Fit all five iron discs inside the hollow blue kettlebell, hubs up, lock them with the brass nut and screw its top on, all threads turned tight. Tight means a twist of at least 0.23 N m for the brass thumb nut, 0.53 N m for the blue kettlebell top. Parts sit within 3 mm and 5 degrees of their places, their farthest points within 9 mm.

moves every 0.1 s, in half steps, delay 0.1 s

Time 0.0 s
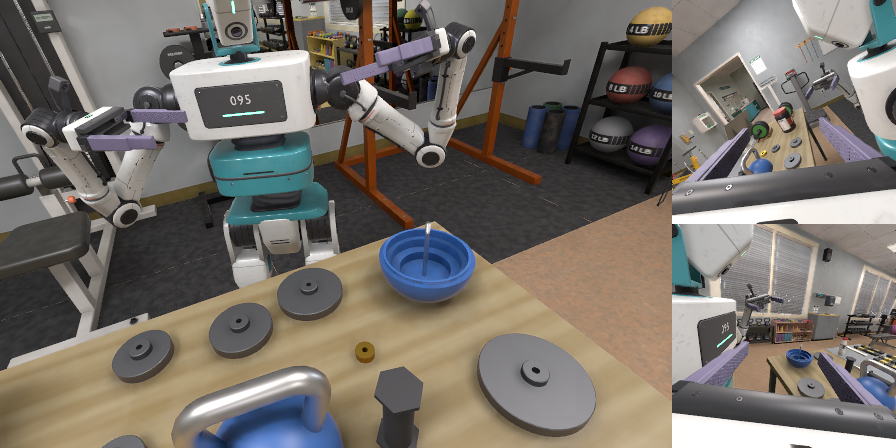C533 R414546421599507492492504400128e339610458 L509530432415507448453535581128e561597488

hold
B503500506
B511500520
B521501538
R502502495 L503502497 B529501552
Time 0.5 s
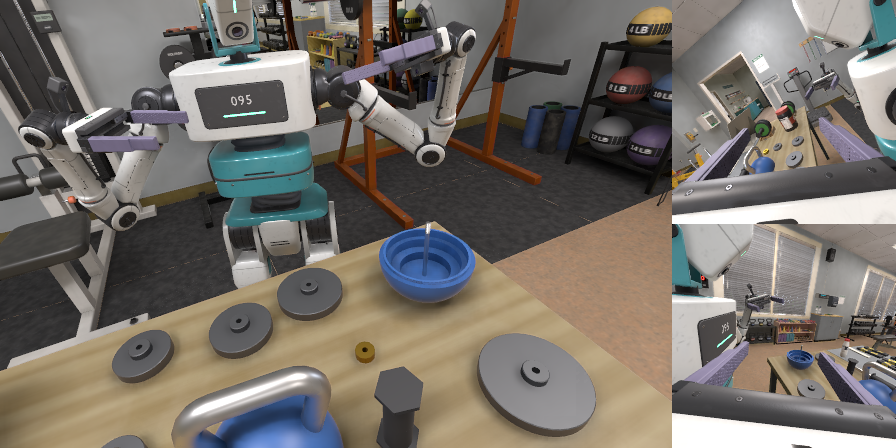C533 R417546418600507496496504400128e340610453 L511529432417507444450535579128e561597489

B532502558
B531502556
B525501547
B516500531
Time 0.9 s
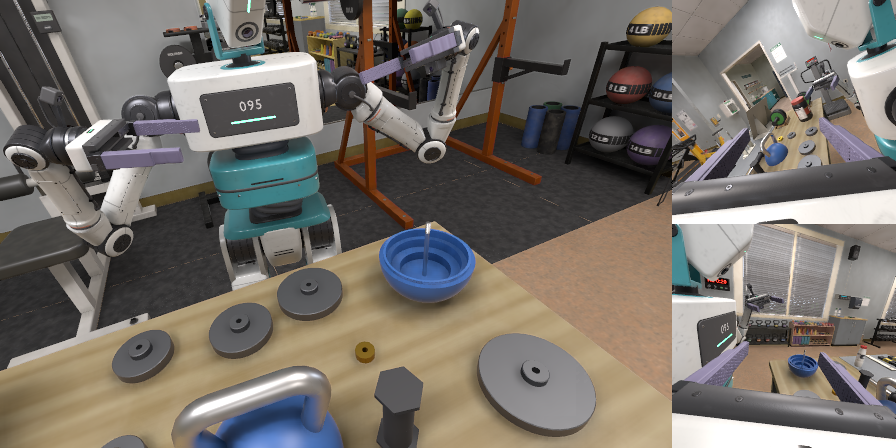C533 R432547401599507513513504401128e350610425 L523530431428507431437535570128e562597496

hold
R497498503 L496498501
hold
hold
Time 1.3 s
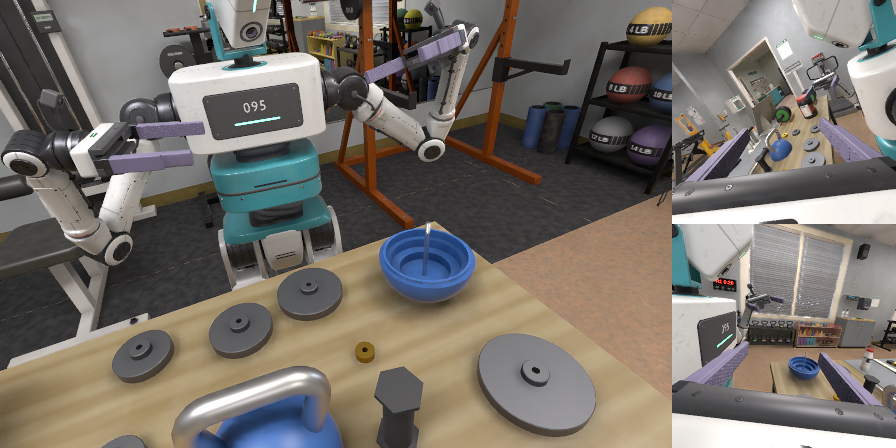C533 R435546399598507517516504401128e354610415 L525530432430507429435535567128e562597499

hold
hold
R499502498500500500460
R494512489501504502460
R487526475502508506460
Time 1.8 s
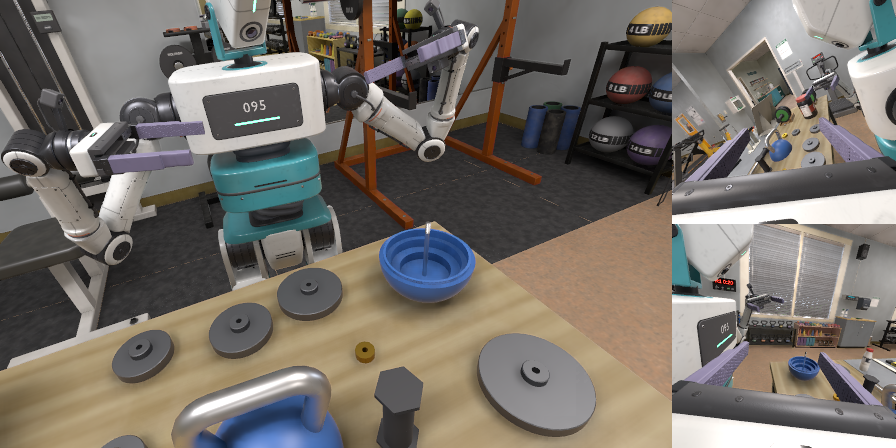C533 R435547398598507516516504401128e354610416 L525530432430507429435535567128e562597499

R476548458501514510460
R468564441503522514460
R465572432504528518475
R465574432506530521500
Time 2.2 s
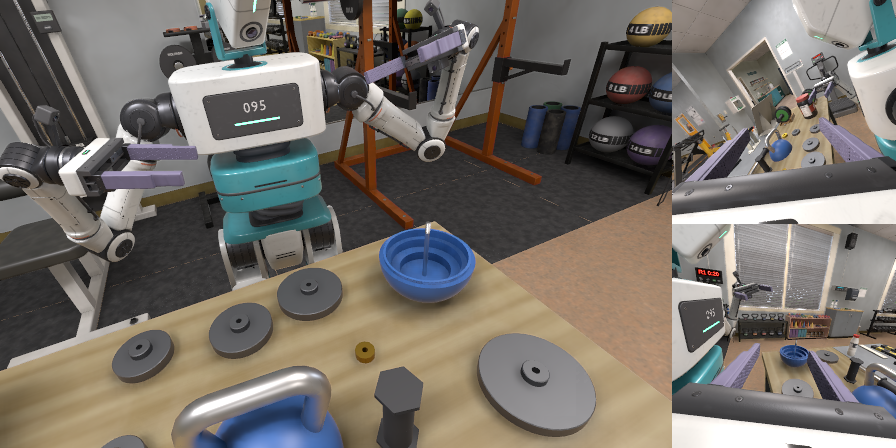C533 R431556389599513506505506400078e351611422 L525530432430507429435535567128e562597499

R464572434506530521500
R464570436506530521500
R465568438506530521500
R466564440506532521500e491500522
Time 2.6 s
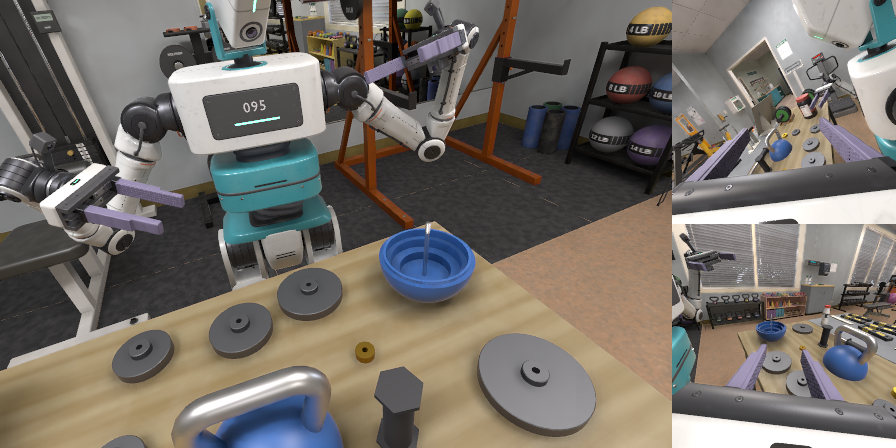C533 R423572375595529485482509402063e347612430 L525530432430507429435535567128e562597499

R464564441506532521500
R464566441506532521500
R464570441506532521500
R466574440506530521500
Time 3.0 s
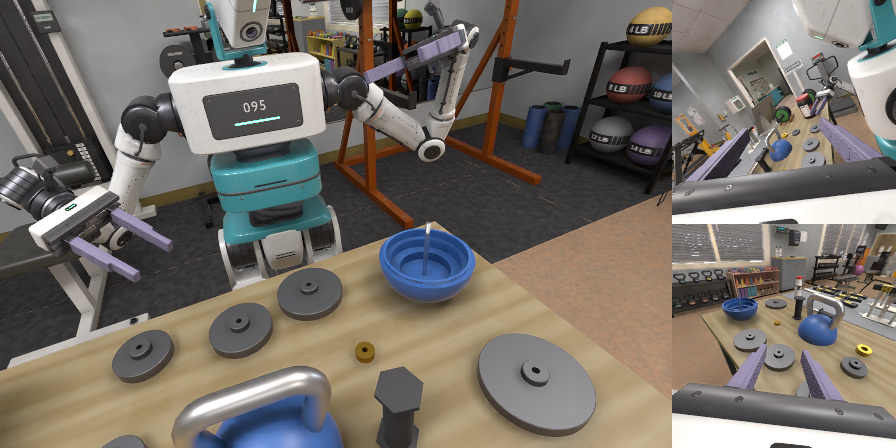C533 R415586361583544465458508410063e345611435 L525530432430507429435535567128e562597499

R468578439503530520500
R470580441503530520500
R479572452504524516500e515510505
R488560466504518511500
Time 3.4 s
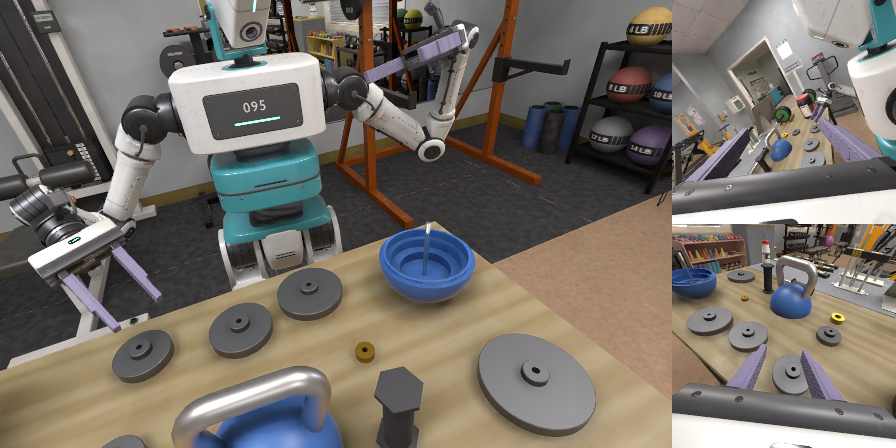C533 R408603348566557450438503422063e345612438 L525530432430507429435535567128e562597499

R497544480503512508500
R502530489500508506500
R502516495
hold
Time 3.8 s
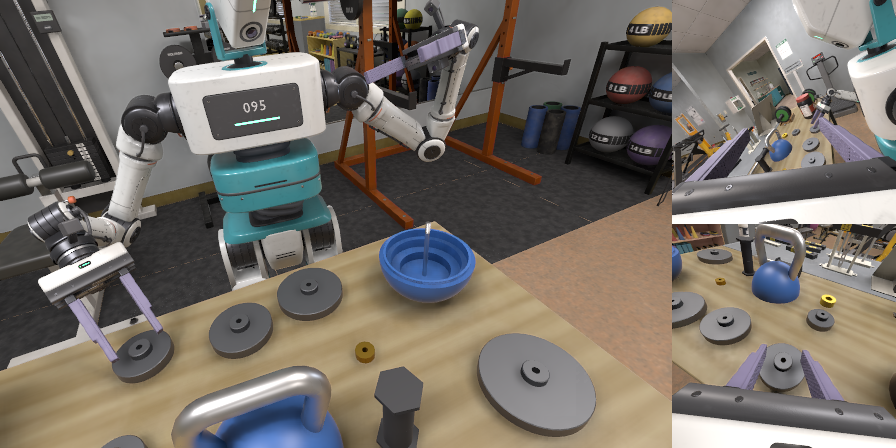C533 R407614343557561445430500428063e347614439 L525530432430507429435535567128e562597499

hold
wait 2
R498506501502500499460
R498512501502500499460
R498510501500500500460
